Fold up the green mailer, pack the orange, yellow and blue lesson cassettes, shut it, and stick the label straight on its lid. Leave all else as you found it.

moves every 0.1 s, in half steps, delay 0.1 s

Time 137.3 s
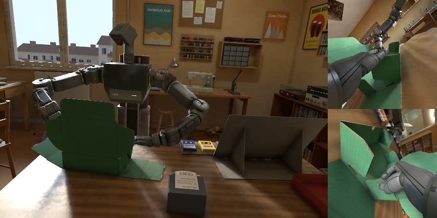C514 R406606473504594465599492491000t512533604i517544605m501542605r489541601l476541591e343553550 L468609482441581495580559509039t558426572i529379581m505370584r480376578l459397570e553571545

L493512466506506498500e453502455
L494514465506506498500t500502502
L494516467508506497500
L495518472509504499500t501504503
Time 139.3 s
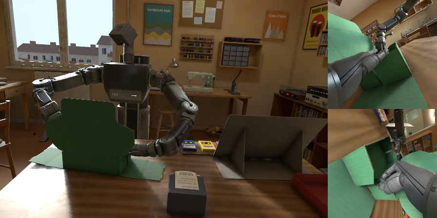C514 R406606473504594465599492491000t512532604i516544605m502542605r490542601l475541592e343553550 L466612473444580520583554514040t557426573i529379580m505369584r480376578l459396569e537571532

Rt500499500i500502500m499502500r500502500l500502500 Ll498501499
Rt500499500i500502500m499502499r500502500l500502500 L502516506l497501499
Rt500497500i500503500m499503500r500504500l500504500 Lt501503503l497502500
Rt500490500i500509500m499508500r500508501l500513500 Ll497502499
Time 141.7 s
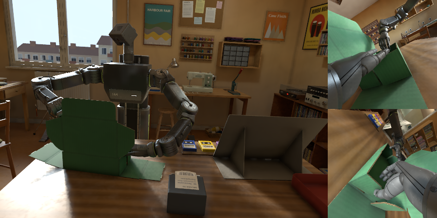C514 R412604483505598482598492482033t512517604i517562606m503562605r489562602l477563592e341550551 L466612473444580521583554515041t559428574i529378580m505369584r480376578l460396569e537571532

R519496499t501501501 Lt501502502
R500488500 Lt501502502
R484474502 Ll497504502
R474456501 Lt500502501l496504502
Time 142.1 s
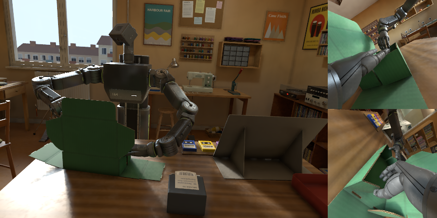C514 R414602483505598481598492482032t513517605i517562606m503562605r489562602l477563592e343549549 L466612473444580520583554514042t559428574i529378580m505369584r480376578l460396569e537571532

R460442502t500496500i500504500m500504500r500504500l500505500 Lt500502501l496504502
R440432506500502500500t500490500i500510500m500510500r500509500l500510500 Ll496503501
R417442508500504497500t500489500i500510500m500510500r500510500 Lt500502502l496502500
R397464510502508496500 Ll496502499
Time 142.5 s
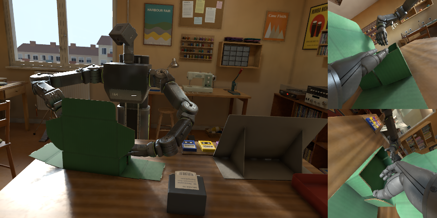C514 R405592484505598481598491481048t513510605i517570606m503570606r489570602l477572592e337545554 L466612473444580520583554514041t558427572i529378580m505369584r480376578l459397570e537571532

R383488508503512493500l500502500e457498560 Lt499502502l496501498
R377502507504514492500l500502500e461500559 Ll497501498
R375506508503514493500 Lt500502502l497501498
R375506508503514493500 Lt500502503l497501498
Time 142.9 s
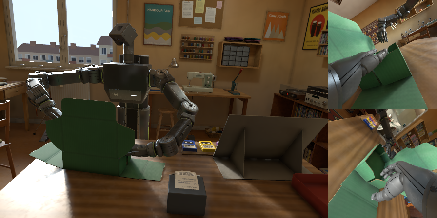C514 R385590485508598482596487474054t513506605i517572606m503572605r489573602l477575592e330544565 L466612473444580521583554515040t556426572i529378580m505369584r480376578l458395567e537571532

R377506509503514493500 Ll497501498
R378508508503512493500 Ll498501498
R378510508503512493500 Lt500502503l498501498
R380516507503512493500 Lt501503503l498501498
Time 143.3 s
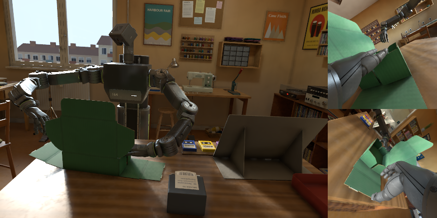C514 R364591487511598482593483467054t513506605i517572606m503572605r489573602l477575592e326545573 L466612473444580521583554515040t557426572i529378580m505369584r480376578l457394566e537571532

R394534507503512493500e499512506 Ll498501498
R423562506502510496500e505522494 Ll499501499
R455582503500506497500e511528485 Ll499501499
R481586501 Ll499501499
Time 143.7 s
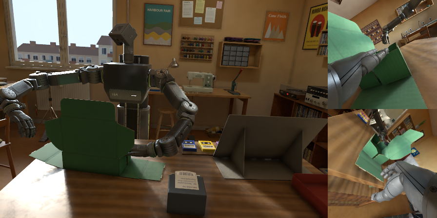C514 R349598488514597483590480462054t513506605i517572606m503572605r489573602l477575592e325547575 L466612473444580521583554515040t558426572i529378580m505369584r480376578l457394565e537571532

R496568501 Lt499502503l499501499
R501540502 Ll499501500
R504518502 Ll499501500
R504504502 Ll499502500
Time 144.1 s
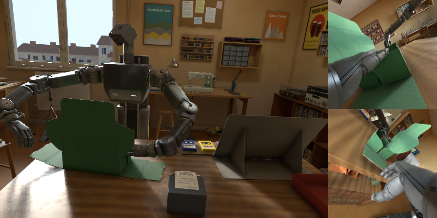C514 R347608488514597482590480461054t513506605i517572606m503572605r489573602l477575592e327551574 L466612473444580521583554515040t558426572i529378580m505369584r480376578l458393565e537571532

Ll499502500
Lt498503504l498502500
Ll498502500
Ll498502500
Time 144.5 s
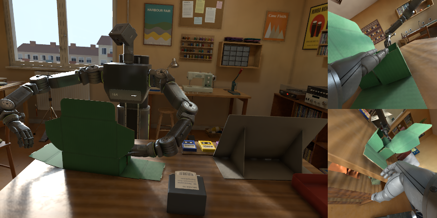C514 R348608488514597482590480461054t513506605i517572606m503572605r489573602l477575592e327551574 L466612473444580521583554515040t558426572i529378580m505369584r480376578l458393565e537571532

R504500499
Ll499502500
Ll499502500
Ll499502500
Lt500503503l498502500
Ll498502500
Ll498502500
Ll498501500
R508508501495502489500 Lt500502503
R511518502487502478500
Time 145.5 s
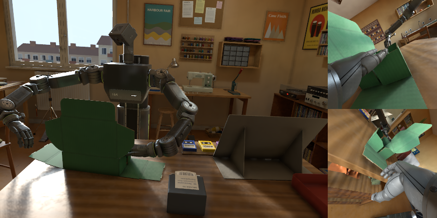C514 R348608487515597482590479461054t513506605i517572606m503572605r489573602l477575592e327551574 L466612473444580521583554515040t557426573i529378580m505369584r480376578l458394565e537571532

R514528502481504467500 Lt500503503
R514530502478504462500 Lt500503503l498501499
R515532504478504462500e522568499 Ll498501499
R515532504476506463500e527578500 Ll498501499
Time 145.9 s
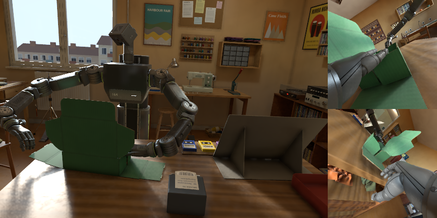C514 R350612487531591472584460463054t513506605i517572606m503572605r489573602l477575592e328556575 L466612473444580521583554515040t557426573i529378580m505369584r480376578l458394565e537571532

R515532504476506463500e534582496 Ll498502500
R515532504477506460500e542582490 Ll498502500
R518532504477504460500e550580481 Ll498502500
R518532504478504462500e557578477 Ll498502500
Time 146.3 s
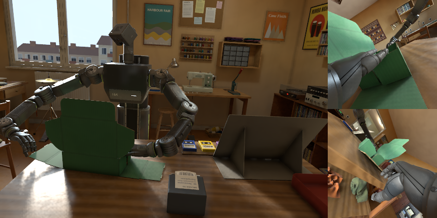C514 R353617487549577459571438468054t513506605i517572606m503572605r489573602l477575592e331568577 L466612473444580521583554515040t557426573i529378580m505369584r480376578l458394565e537571532

R527526503483504473500e551566478 Ll498502500
R534520500490502483500e542550483 Ll498501500
R538510498e529532489 Lt501503504
R535502497e520522490
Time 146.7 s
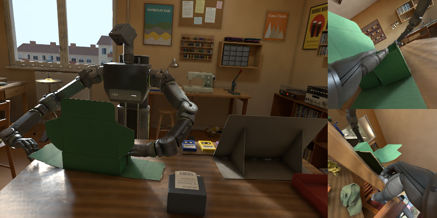C514 R358621487560564452560424474054t513506605i517572606m503572605r489573602l477575592e339580576 L466612473444580521583554515040t558427573i529378580m505369584r480376578l458394565e537571532

R528490497e512512496
R523482498e506508498 Lt500503503
R526474499i501503500m500501500e502504503 Lt500503503l498501499
R528466497501500504500i502503499e499502506 Ll499501499
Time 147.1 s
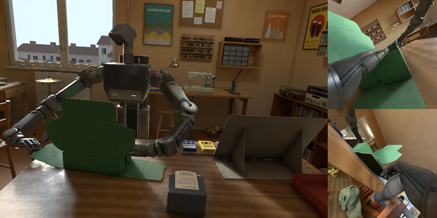C514 R360619486560564452559424473053t513506605i516570606m503572605r489573602l477575592e339581577 L465612473444580522583553515040t559427573i529378580m505369584r480376578l458394565e536571531

R537452496505498511500i502504499e496498508 Ll499501499
R546438492510498517500e487486507 Ll499501499
R558424488513494522500i501504500m501501500 Lt500504504l499501499
R570418487517494524500 Ll499501500
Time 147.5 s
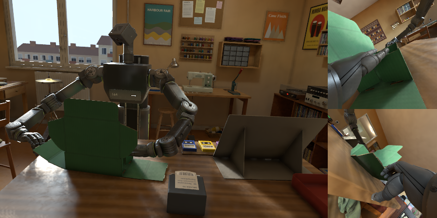C514 R366611485557568454563428471054t513506605i518573605m503572605r489573602l477575592e337580581 L466612473444580522583553515041t559427573i529378580m505369584r480376578l457394565e536571531

R555436490514494520500i500500501 Ll500501500
Ri499498500 Lt499503504l500501500
Lt499503504l500501500
R504496502 Ll499501500
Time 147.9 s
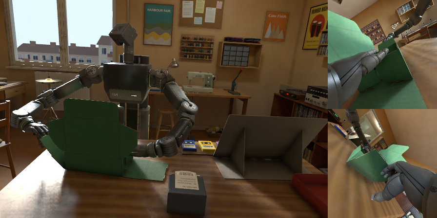C514 R374602484551577461571437468055t513506605i518573605m504573605r489573602l477575592e333574580 L466612473444580522583553515040t558426573i529378580m505369584r480376578l458393565e536571531

Lt501504503l499502500
Lt501504503l499502500
R503500500 Ll499502500
R513494498 Ll499502500
R537484493502496503500 Lt503505503l499502500
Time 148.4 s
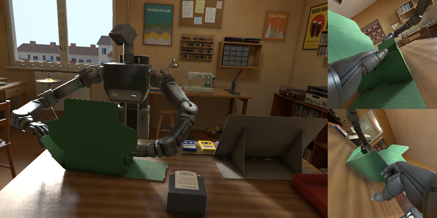C514 R374602484551577461571437469054t513506605i517572605m504573605r489573602l477575592e333574580 L466612473444580522583553515039t556425573i529378580m505369584r480376578l458393565e536571531

R559472490503492505500m499500500 Ll499502500
R572466488505490507500 Lt504506503l499502500
R586466486503486505500 Ll498502500
R604470484503482500500e530502439 Lt504506503l498502500
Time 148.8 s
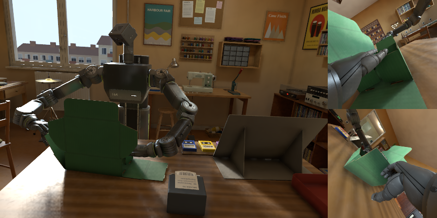C514 R382597482550579465574440470054t513506605i517572605m503573605r489573602l477575592e335573575 L466612473444580522583553515039t556426573i529378580m505369584r480376578l458394565e536571531

R613478483503478493500 Ll498501500
R610488485502478489500m501500500 Lt503505503l499501499
R595498489501478487500 Ll499501499
R579506493501478492500 Ll498501499
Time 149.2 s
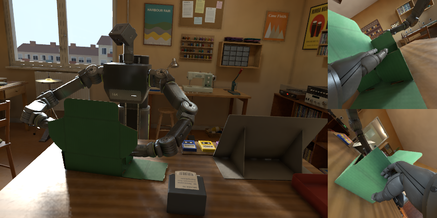C514 R398594480556578472575438477054t513506605i517572605m503573605r489573602l477575592e339574567 L466612473445580522583553516040t557426572i529378580m505369584r480376578l458394565e536571531

R565506495503478498500i501503500 Lt502504504l498501499
R551508496505482504500i501505501 Ll498501499
R538508495505488511500i501506501 Lt502505504l498501499
R525510497506496523500 Lt502505504l499501499
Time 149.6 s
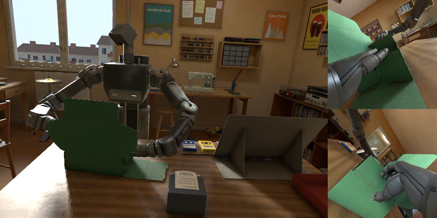C514 R410595478561577481576436486054t513506605i517572605m504573605r489573602l477575592e347576558 L466612473445580522583553515040t558426573i529378580m505369584r480376578l458394565e537571531

R520510498508500531500i501503500 Ll499501499
R516510498508502539500e495458472 Ll499501499
R516512498509502543500t500504500i500499500m500498500r500496500l500496500 Lt502505504l499501499
R516512498510502545500t500506500i499497500 Lt502506504l499501499
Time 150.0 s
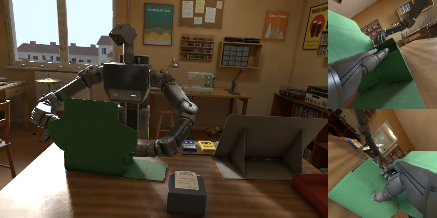C514 R413596478550585485584448485056t512505605i518575606m504572605r489573602l477575592e347572556 L466612473445580522583553515041t559427573i529378580m505369584r480376578l458394565e537571531

R513516498511502546500 Lt502506504l499501500
R512518499510504545500t501506500i500497500m500498500r500498500l500499500 Ll499501500
R509522499509504543500i500498500m500497500l500498500 Lt502505504l499501500
R506528498506502540500t501506500i500497500m500496500r500498500 Ll498501499
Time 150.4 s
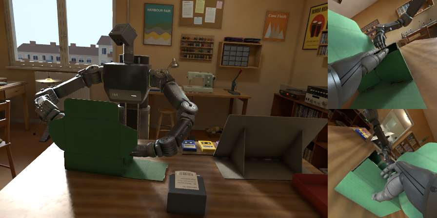C514 R413599478526596490594472481052t512507605i517572606m504572605r489569602l477571592e347565550 L466612473444580522583553516040t558426573i529378580m505369584r480376578l458394565e536571531

R503532500506502533500t501508500i500497500m500496500r500498500l500498500 Ll498501499
R498534501505502524500t501509499i500496500m500495500r500498500l500498500 Lt502505503l498501499
R497532502t501511499i500495500m500495500r500497500l500497500 Lt502506503l498501499
R494532502502500506500t500509499m500494500r500496500l500496500 Ll498501499
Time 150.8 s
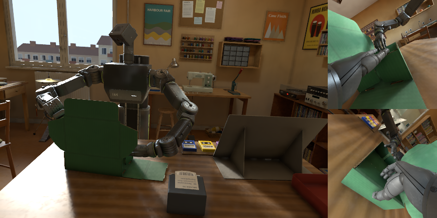C514 R413604478505600493598493479045t513512605i518569606m504569605r489566602l477568592e350561547 L466612473444580522583553516040t558426573i529378580m505369584r480376578l458394565e537571531

R492528503t500506499i500496499r500495500l500496500 Lt503506503l499501500
R492522503t500506499i500496499m499494499r500495500l500496500 Ll499501500
R493516505i500496499m499495499r500496500l500496500 Ll499501500
Rt501504500i500497500m500495500r500499500l500496500 Ll498501500
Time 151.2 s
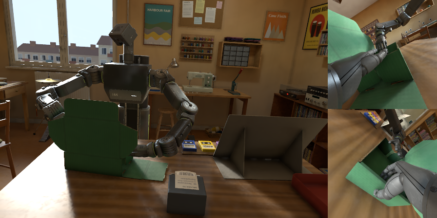C514 R411608478504600494598495479034t513517604i518564605m503563605r489562602l477563592e350563547 L466612473445580522583553516039t556426572i529378580m505369584r480376578l458394565e536571531

Rt501504500r500498500 Lt505507504l498502500
Ri500498500m500496500l500498500 Ll498502500
Rt500505500i500497500m500496500l500498500 Ll498502499
Rt500506499i500496499m500495499r500498499l500498500 Lt505507504
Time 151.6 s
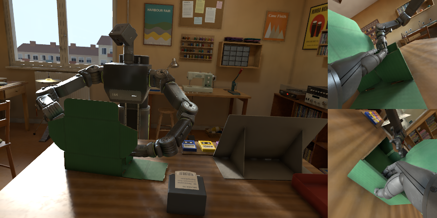C514 R411608478504600494598495479030t513519604i518562605m503561605r489560602l477560592e349563547 L466612473445580522583553516040t556426572i529378580m505369584r480376578l458394565e537571531

R501502502t500508498i500495499m500495499r500497499l500497500
Rt501509498i500495499m500494499 Ll499501500
Rt501510498 Lt505508505l500500501
Rt501511498i500496500m500494499l500499500 Lt504507505l500500502
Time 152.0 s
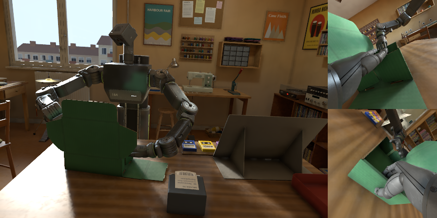C514 R410608478504600494598495479024t513522604i518558604m503559605r489558602l477557592e349563548 L466613473445580523583553516040t557426571i529378580m505369584r480376578l456396564e536571531

Rt501512497i500495499l500499500 Ll501501503
Rt501513497i500494499m501493498l500498500 Lt501505505l501501503
Rt500510498i500496500m501494499 Lt501505505l501501503
Rt500506499i500499500m500496499 Ll501502504
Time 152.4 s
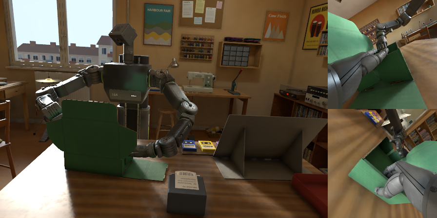C514 R410608478504600494598495479020t513523604i518555604m504556605r489557601l477555592e349563548 L466612473445580523583553516040t558426572i529378580m505369584r480376578l457395565e536571531

Rt500503499i500502500m500498499r500501501 Lt501505505
Rt500507499i499500500m500497499r500500501 Ll501503505
R502500503t501518495i499494499m500494498r501499500 Lt500505504l501503505
R500500503t502522493i500491498r501497499
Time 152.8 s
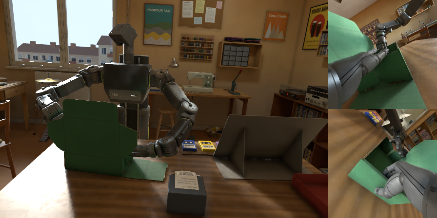C514 R410608478504600494598495479022t512522604i517556605m504556605r489558602l477555592e349563548 L466612473445580522583553516041t558427573i529378580m505369584r480376578l459395567e537571531

R498498504499502498500t502524492i500489497m500491497r500497499l499498500 Lt501504504
R498496504499500496500t503523492i500489497m500490497l500497500 Lt502504504
R495496503498500494500t503524491i500488496m501489496r500498500l500497500 Ll499503504
R495496503498500494500t503525490i500488496m501489496 Lt501505504
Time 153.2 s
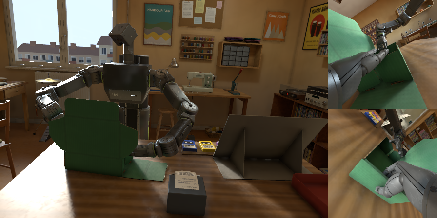C514 R410608478505600493598493479016t512525604i517554605m503555605r489556601l477553592e348563549 L466612473445580522583553515041t558427574i529378580m505369584r480376578l460395568e537571532

R495498503498500494500t503526489i500486495m501488495r500498500 Lt500504504
R497498502499500496500t503527489r500497499l500497499 Ll498503503
Rt503527488i499485494m500487494r500496499 Lt502505503
R497498500 Lt501504503
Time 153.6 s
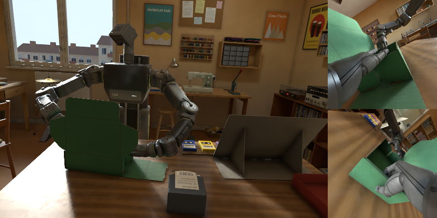C514 R409608479508599492597490480016t512526604i518554605m504555606r489556602l477553592e348564550 L466612473444580522583553515040t557427574i529378580m505369584r480376578l460396569e537571532

Lt502504502l498502502
Ll497502502
R498498501 Lt504505503
hold
Lt504506503l497503503
